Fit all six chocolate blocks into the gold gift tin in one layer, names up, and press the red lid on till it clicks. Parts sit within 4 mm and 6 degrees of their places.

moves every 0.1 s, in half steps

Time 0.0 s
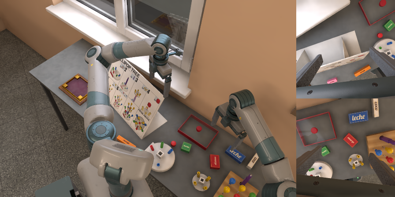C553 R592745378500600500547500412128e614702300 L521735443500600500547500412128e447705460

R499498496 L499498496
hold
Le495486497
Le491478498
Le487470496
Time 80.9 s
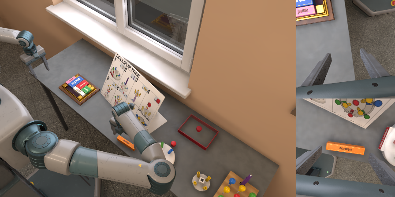C553 R479791397500600500582500443127e518716322 L343782507500600500435500424078e259699506

R498546498e500514508
R500540498500500500500
R498528498
R500516498
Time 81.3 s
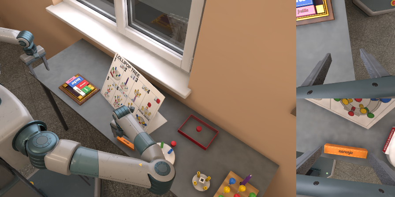C553 R479798397500600500582500443127e518719322 L343782507500600500435500424078e259699506

R500508498
hold
hold
R498500498500500500476
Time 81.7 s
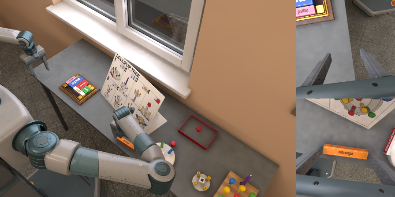C553 R479799397500600500582500443127e518719322 L343782507500600500435500424078e259699506

hold
hold
hold
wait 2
R500482498
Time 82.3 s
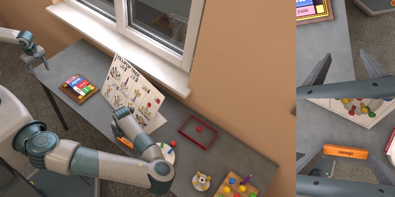C553 R479799397500600500582500443117e518719322 L343782507500600500435500424078e259699506

R496464501
R483448518
R462442536500502500500
R437444562
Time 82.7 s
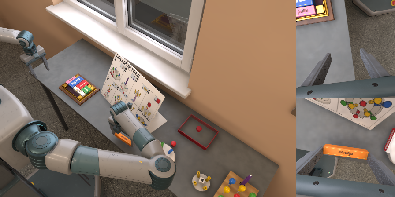C553 R475791400500600500582500442117e519717326 L343782507500600500435500424078e259699506

R420448579
R406454592500502500500e505490666
R403460597500504500500
R401468597
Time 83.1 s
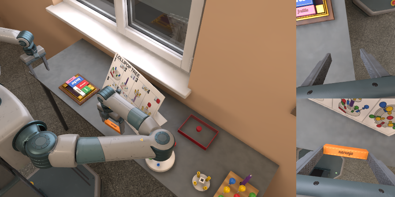C553 R462785414501600500581499441117e520716352 L343782507500600500435500424078e259700506

R399472598
R399476598502502502500
R399478598502504502500
R399482598e437492651
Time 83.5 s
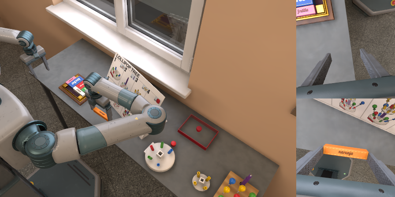C553 R443780432500600500579499439117e513715380 L343782507500600500435500424078e259700506

R399484598
R399486598500502500500
R399488598500504500500
R400490600
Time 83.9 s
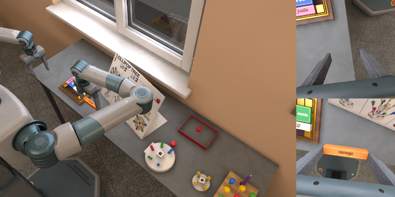C553 R425778449501600498578499438117e500714405 L343782507500600500435500424078e259700506

R400494600502504502500
R400496600
R400500600504502501500
R402506599504502499500
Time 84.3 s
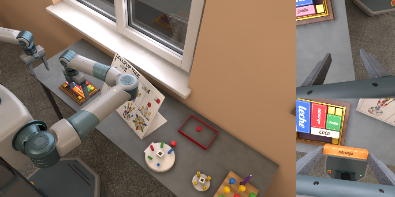C553 R408778466500600499577499437117e483714423 L343782507500600500435500424078e259699506

R403516597504504499500
R411526587
R425534574
R448540553
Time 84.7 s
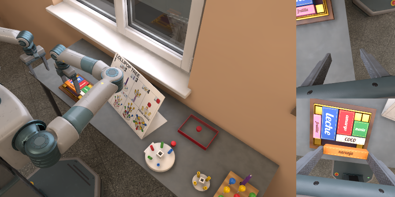C553 R393783481501600499576499435117e466716435 L342782507500600500435500424078e259699506

R468540533
R487530515
hold
hold
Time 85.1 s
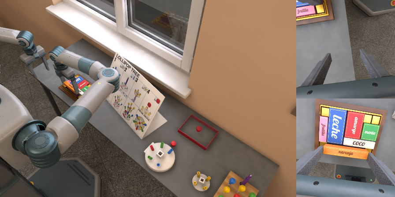C553 R390787484500600500576500435117e461719437 L343782507500600500435500424078e259699506

hold
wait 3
R503498495
hold
hold
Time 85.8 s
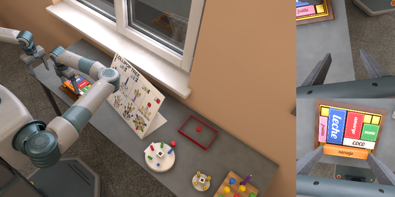C553 R391788484500600500576500435117e461719437 L343782507500600500435500424078e259699506

hold
hold
R499506496500502500500
R499514496
R497520496
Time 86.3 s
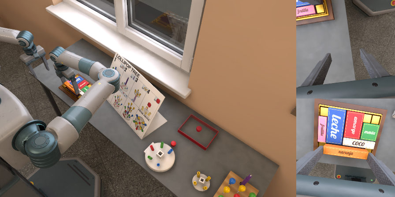C553 R391789484500600500576500435117e461720437 L343782507500600500435500424078e259699506

R499522496500500502500
R499522496
R502522498
R502520498
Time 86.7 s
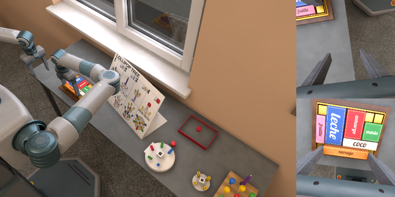C553 R390793484500600500576500435117e461722436 L343782507500600500435500424078e259699506

R500518498
R500512498
R500508498
hold
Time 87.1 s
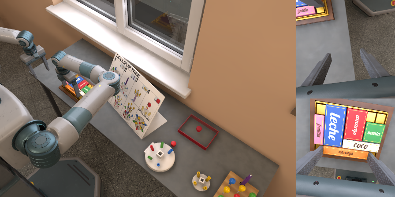C553 R390796484500600500576500435117e461724436 L343782507500600500435500424078e259699506

hold
hold
R500498498500500500515
R500498498500500500509
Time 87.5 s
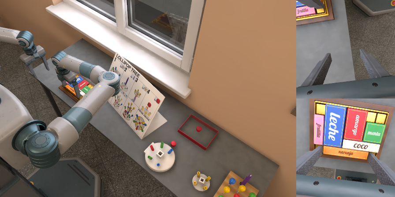C553 R390796484500600500576500435123e461724436 L343782507500600500435500424078e259699506

hold
hold
R501496496
R501482496
R505464493
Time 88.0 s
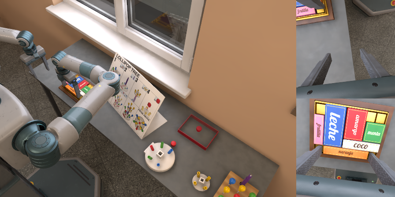C553 R390795484500600500576500435126e461724436 L343782507500600500435500424078e259699506

R520454478
R540452453
R563456428
R580458410500500500460
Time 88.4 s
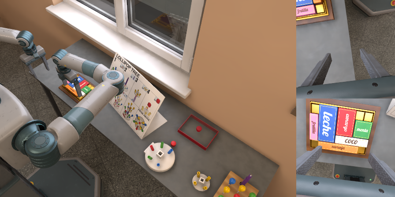C553 R396788478500600500576500435126e469719433 L342782507500600500435500424078e259699506

R590462398500502500460
R593464396498506500460
R595466393498518500466
R595468393498530500500
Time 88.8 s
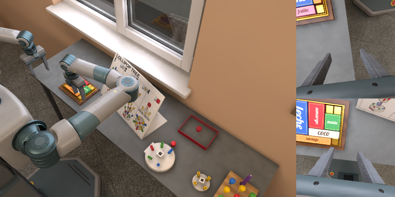C553 R411782462499600501573501432054e486716420 L343782507500600500435500424078e259699506

R597472395498540498500
R599474396498546498500
R602476400498548498500
R605478401498548500500
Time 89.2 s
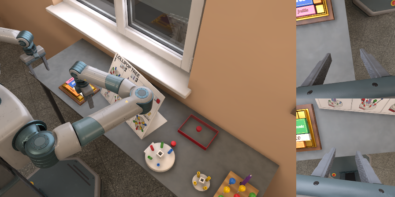C553 R428777445500600501555501416054e502714402 L343782507500600500435500424078e259700506

R607480403498546500500
R609484405498546500500
R612486408498546500500
R613488412498548500500e550486341
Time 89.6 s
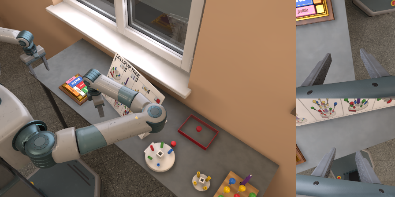C553 R444775431499600501533501406054e514712377 L343782507500600500435500424078e259700506

R615490414498548498500e537484340 Le502494502
R618492415498548498500
R618492417498546498500
R621496421500546500500
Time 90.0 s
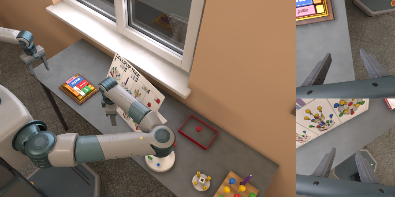C553 R467773416499600500502500400054e520710350 L343782507500600500435500424078e259699506

R621498425500546500500
R625498430500546498500
R628500435500546498500e484490379 L500498498
R631500441500546498500
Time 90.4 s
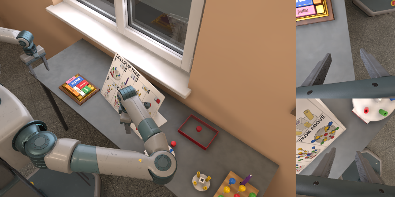C553 R488773404499600500476500403054e519710325 L343782507500600500435500424078e259699506

R633500451500546498500
R635500461500546498500
R639502472500546498500
R641504482500546498500
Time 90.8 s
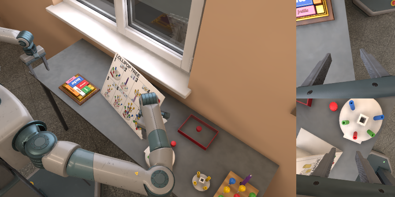C553 R511773397499600500451500413054e516709312 L343782507500600500435500424078e259699506

R640504496500536498500
R640504506500522498500
R639504521500510498500e514498550
R637506534
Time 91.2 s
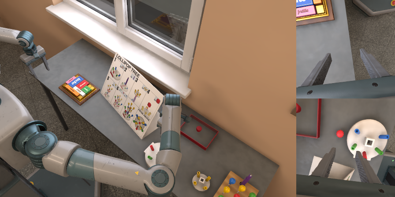C553 R535774398498600500437499423054e517709315 L343782507500600500435500424078e259699506

R635506544
R633508551
R631512553
R627518552
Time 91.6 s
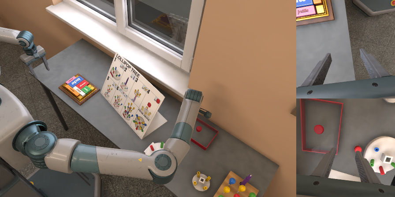C553 R558776406498600500436499423054e520710330 L343782507500600500435500424078e259699506

R616526548
R599532543
R572536532
R547536523
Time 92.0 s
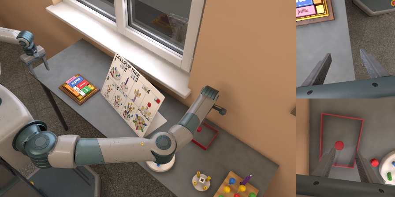C553 R575781413498600500436499423054e520712349 L343782507500600500435500424078e259699506

R523526512
R507514507
hold
hold
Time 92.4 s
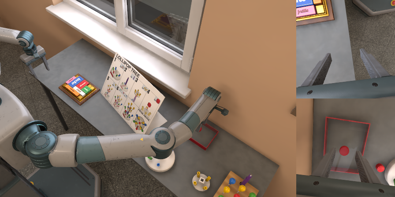C553 R579785414499600500436499423054e520714353 L343782507500600500435500424078e259699506

hold
hold
hold
hold
R496498501
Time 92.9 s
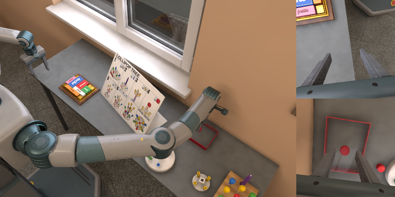C553 R578785415500600500437500423054e520714353 L343782507500600500435500424078e259699506

hold
hold
hold
R498520500
R500540500
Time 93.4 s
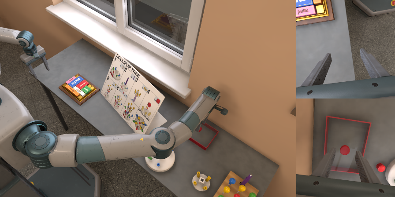C553 R578785415500600500437500423054e520714353 L343782507500600500435500424078e259699506

R500550500
R500544500
R500528498
R498516498
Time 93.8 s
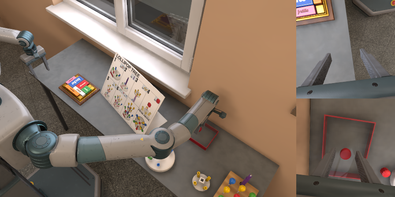C553 R578793415499600500437500423054e519718355 L343782507500600500435500424078e259699506

R498508498
hold
R500500498
R500498498500500498461
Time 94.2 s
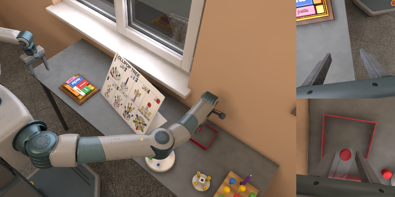C553 R578795415500600500437500423054e519718355 L343782507500600500435500424078e259699506

hold
hold
hold
hold
hold
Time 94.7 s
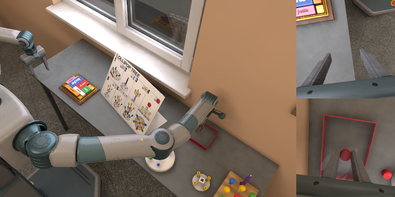C553 R579795415500600500437500423028e519718355 L343782507500600500435500424078e259699506

R498464498
R498432498
R498404498
R495396497
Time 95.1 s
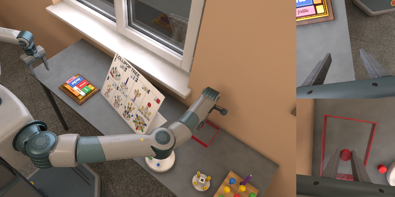C553 R579784415501600500437500423028e520714353 L343782507500600500435500424078e259699506

R492386500500500502500
R488374500
R484364501
R476360501
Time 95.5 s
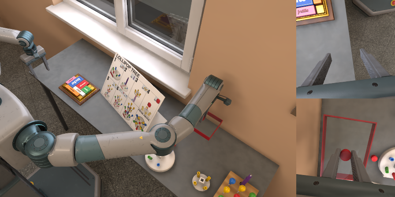C553 R577763416500600500437500423028e520705352 L343782507500600500435500424078e259699506

R465358501
R455360501
R443364501e494436491
R431370504e491436486
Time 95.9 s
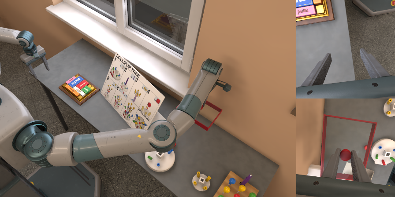C553 R571743416500600500437500423028e519695350 L343782507500600500435500424078e259699506

R415380505e489430478
R400392508e487422474
R384410509e485424468
R371430510500502502500e485432466
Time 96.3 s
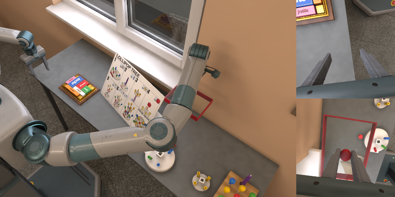C553 R555724417501600500437501423028e518682345 L343782507500600500435500424078e259699506

R362450512e485444468
R356466515e487458478
R353480517e492474489
R353492519e494482501
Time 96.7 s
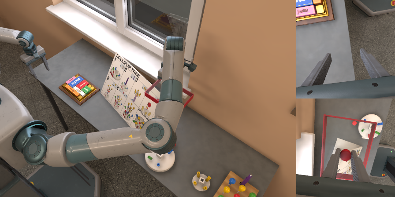C553 R532717420501600500436501423028e515674339 L343782507500600500435500424078e259699506

R354504523
R355516529
R358530533
R361542538e497492547
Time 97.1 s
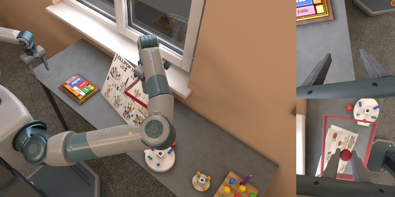C553 R505720425501600500436501423028e515672341 L343782507500600500435500424078e259699506

R367556541
R374568544
R381576546500502502500
R384582552
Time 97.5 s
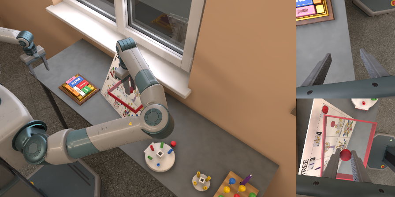C553 R487730431501600500436500423028e514672351 L343782507500600500435500424078e259699506

R387584555
R388582559
R388576563
R387570568
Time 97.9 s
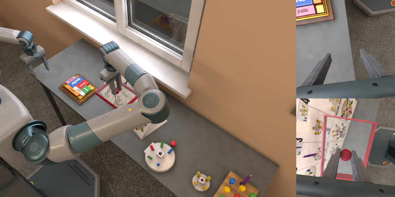C553 R466745442501600499435500424028e512675369 L343782507500600500435500424078e259699506

R388564572
R386556574
R387548578
R386542582e436516627
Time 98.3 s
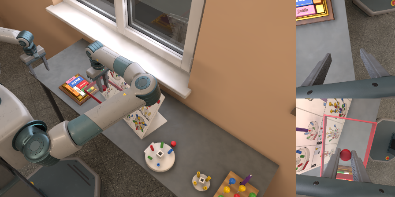C553 R447755455501600499435500424028e505679390 L343782507500600500435500424078e259699506

R386534584e425512625
R387528588e418514621
R388524590e411516616
R388524590e408520608
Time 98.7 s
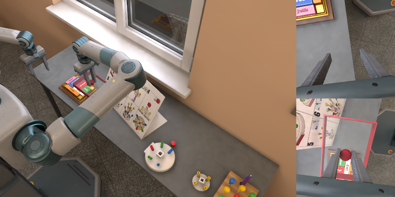C553 R430759468501600499435500424028e491681411 L342782507500600500435500424078e259699506

R390528590e402524603
R391534589e401530595
R395546586e398540590
R402560581e398546582
